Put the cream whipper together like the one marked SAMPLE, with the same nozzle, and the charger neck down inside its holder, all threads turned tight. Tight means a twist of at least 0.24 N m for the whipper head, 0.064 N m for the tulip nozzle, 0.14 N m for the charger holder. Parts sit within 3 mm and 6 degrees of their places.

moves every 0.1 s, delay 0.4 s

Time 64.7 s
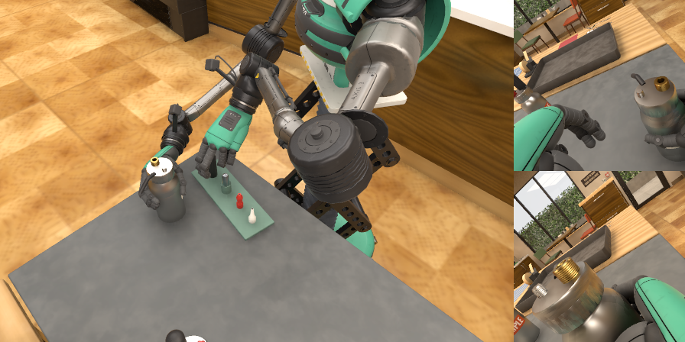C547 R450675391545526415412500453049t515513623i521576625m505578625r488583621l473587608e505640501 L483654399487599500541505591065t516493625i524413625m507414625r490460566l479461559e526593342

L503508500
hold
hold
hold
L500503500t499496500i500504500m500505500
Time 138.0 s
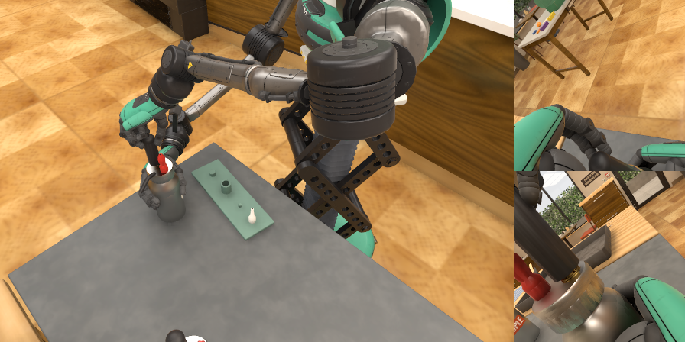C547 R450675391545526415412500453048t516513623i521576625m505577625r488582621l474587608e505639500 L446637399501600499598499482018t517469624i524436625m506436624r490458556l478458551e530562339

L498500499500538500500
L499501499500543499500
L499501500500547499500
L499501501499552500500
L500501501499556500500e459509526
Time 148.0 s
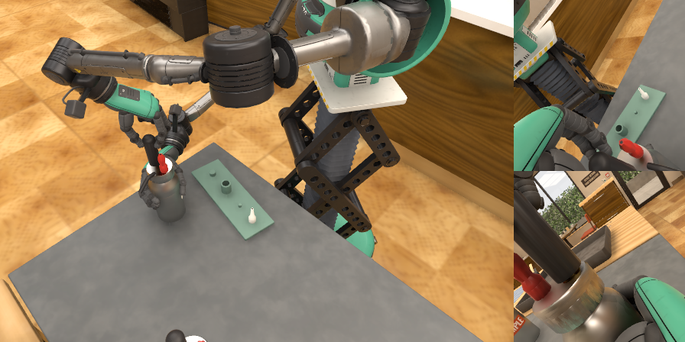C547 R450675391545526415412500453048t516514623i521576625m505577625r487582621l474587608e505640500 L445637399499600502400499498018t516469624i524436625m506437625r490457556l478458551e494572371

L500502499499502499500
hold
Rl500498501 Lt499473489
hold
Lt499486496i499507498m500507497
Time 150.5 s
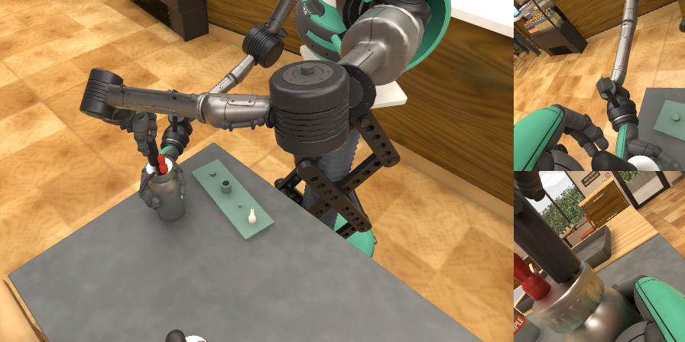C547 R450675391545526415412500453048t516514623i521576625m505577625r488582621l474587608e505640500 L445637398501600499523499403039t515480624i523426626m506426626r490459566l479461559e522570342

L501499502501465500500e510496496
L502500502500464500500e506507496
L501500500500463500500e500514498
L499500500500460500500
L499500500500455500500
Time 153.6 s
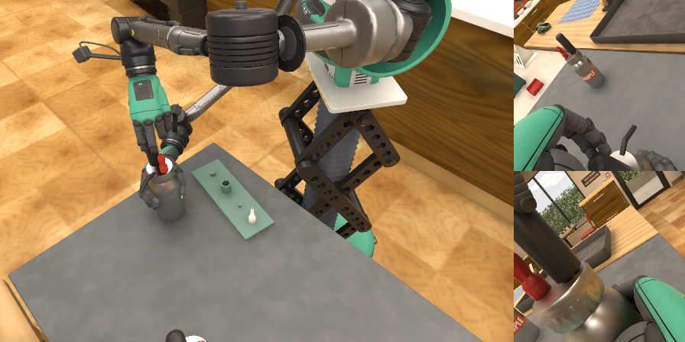C547 R450675391545526415412500453048t516514623i521576625m505577625r488582621l474587608e505639500 L445638399500600500474500597018t515469624i524436625m506436625r490459564l479461557e497564368

L500499499500550500500t501468485i498521492m505513493l500500498
L500499499500555501500t499472488i498518494m504511495r500499497l500499498e529488469
L499499499500556501500t498474490i498516495m503510496r500499497l500499498
L499499500500556501500t497477491i498515495m502509496e538497466
L499499500500556500500t497480492i498514495m502508496r499499498l500499499
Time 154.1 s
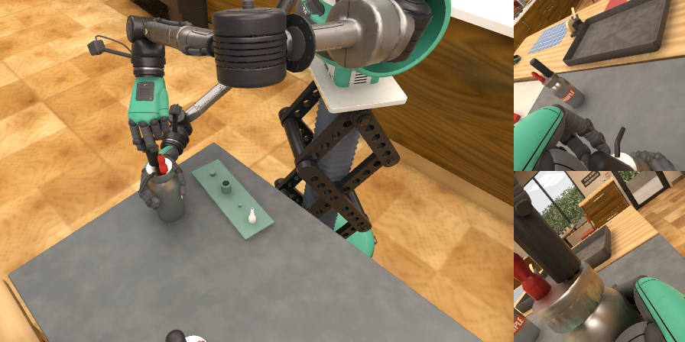C547 R450675391545526415412500453048t516514623i521576625m505577625r488582621l473587608e505639500 L445638399501600500519500598015t518468624i523435625m502440624r490459560l479460554e503561361

L499499500500557500500t498482494i497512496m501508497e542505470
L499499500500555501500t500484495i497512496m501508497r500499499
L500499500501548501500t502479493i496514496m501510496r500499499
L499499500501541501500t503476491m501511495e518501491
L499499499501537500500t503475491
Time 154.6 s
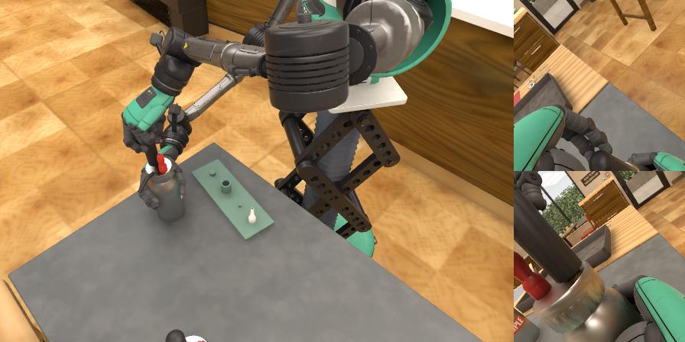C547 R450675391545526415412500453048t516514623i521576625m505577625r488582621l473587608e505639500 L445638399501600499594499535017t514469624i525436625m505437625r490458556l478459551e522560344

L499499499500535500500
L498499499500534500500
L498500499500534500500t502476491
L499500499500537500500t502477492m500510496
L500500500500541500500
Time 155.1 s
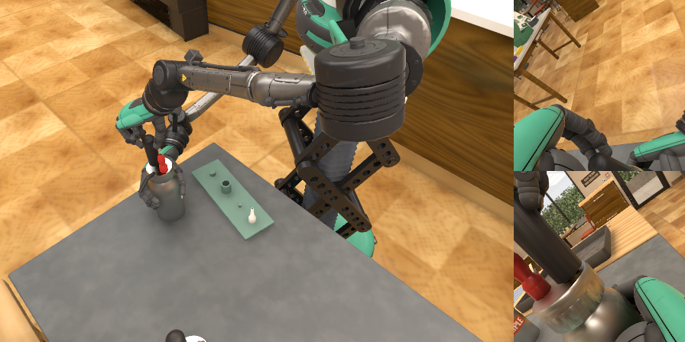C547 R450675391545526415412500453048t516514623i521576625m505577625r488582621l473587608e505640500 L445638399501600499590499457018t514470624i524437626m506437625r490457556l478458551e530561339

L500501501501546499500
L499501501500551498500
L499502501500555499500e458510526
L500502502500557499500
L501502502499557499500
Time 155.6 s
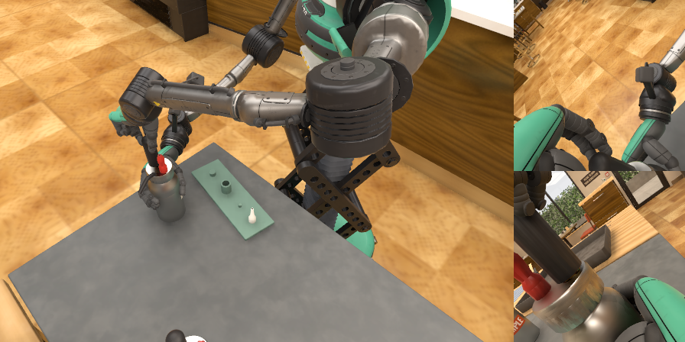C547 R450675390545526415412500453048t516514623i521576625m505577625r488582621l473587608e505639500 L445638399499600499543499410018t515470624i524437626m506438625r490457556l478458551e524570341

L501502502499557498500e459504541
L501502501499558498500
Rt501540490m500486495r501492499l501499500 L501502501498558499500
L501502501498557499500e476499536
L501502501498554499500
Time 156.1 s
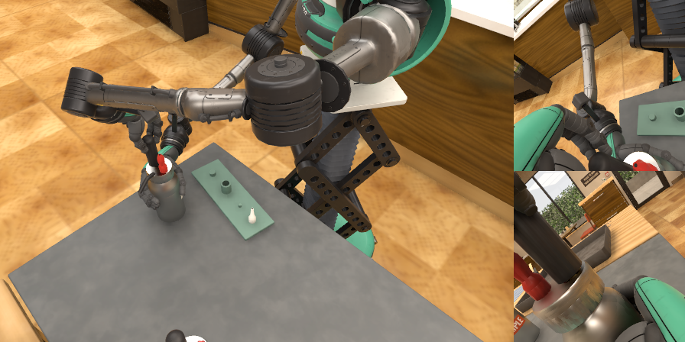C547 R450675391545526415412500453048t516514623i521576625m505577625r488582621l473587608e505639500 L445638399499600500448500415018t516470624i524437626m506438625r490457556l478458551e504573357

L501501501498549499500e489493521
L500501501498537499500t500478492m501509496
L500501500499524499500
L500501500499511499500
hold
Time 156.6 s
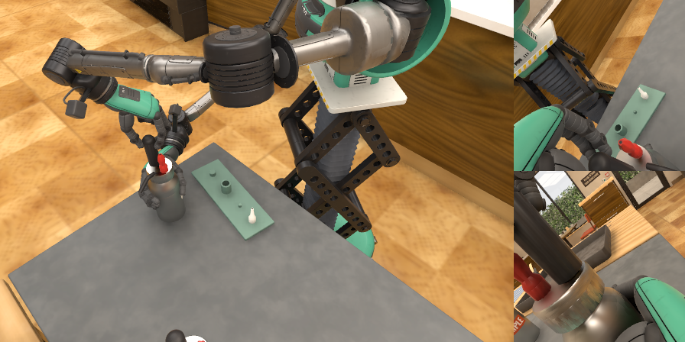C547 R450675391545526415412500453048t515514623i521576625m505577625r488582621l474587608e505639500 L445638399499600501400499498018t515470624i524437626m506438625r490457556l478458551e494572372

hold
L500501500500500500500t500483495i498510497m500507498
Lt500495499i499503499m500502499
Lt500501500i500499500m500499500
L500501500500498500500t500501500i500499500m500499500
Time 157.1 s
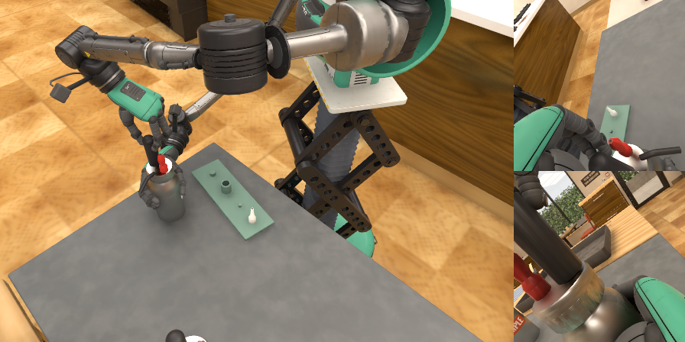C547 R450675391545526415412500453048t515514623i521576625m505577625r488582621l474587608e505640501 L445638399500600500404500527018t515470624i524437626m507437625r490457556l478458551e493571374

L500500500500491500500t500502500i500498500m500498500
L500499500500482500500t500502500i500498500m500498500e502500497
L500498500500469500500t500506500i499493500m500494500r500501502l500501501
L500497500500457500500t500508500i499491500m500492500r500502504l500502504
L500498499501450500500t500506500i500494500r500501503l500501503e513504477
L500499498501447500500r500501506l501501505
L499499498501446500500e524500466
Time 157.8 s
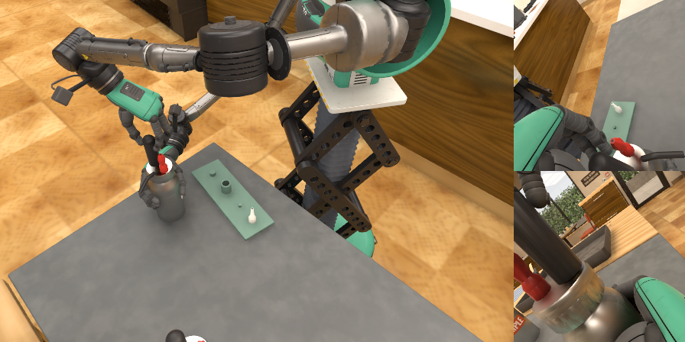C547 R450675391545526415412500453048t515514623i521576625m505577625r488582621l474587608e505640501 L445638399500600500400500510025t515473624i524433626m506434625r490457556l478458551e493572372

L500500499502446500500r500500504l500500503
L500499499502446500500r500500502l500500502e534497462
Rt502540491 L500499499501446500500r500500502l500500502
L500498499501446501500
L501498499501447501500e540491471
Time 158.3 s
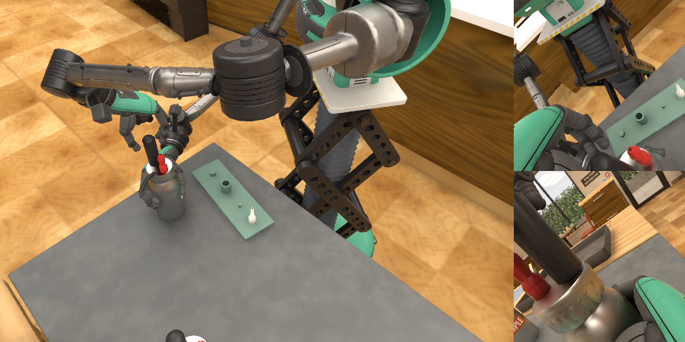C547 R450675391545526415412500453048t515514623i521576625m505577625r488582621l474587608e505639500 L445637399500600499432499427039t515480624i524426626m506426625r490459563l479460557e504573357

L501498499502449501500r500501501l501501501
L500498500502450501500
L501499501501455501500e524485490
L501499502501462501500
L501499502501466500500
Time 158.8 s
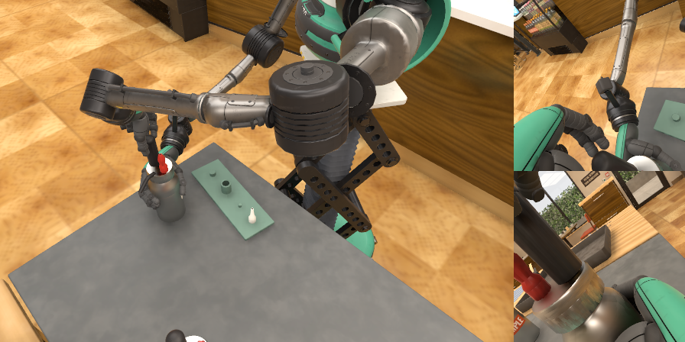C547 R450675391545526415412500453048t516514623i521576625m505577625r488582621l474587608e505640501 L445637399501600499522499403039t515480624i524426626m506426625r490459565l478460559e523569342

L501500501500465500500e507499497
L501500501500464500500e503512497
L500500500500463500500e498517498
L500499500500458500500
L499499500500452500500
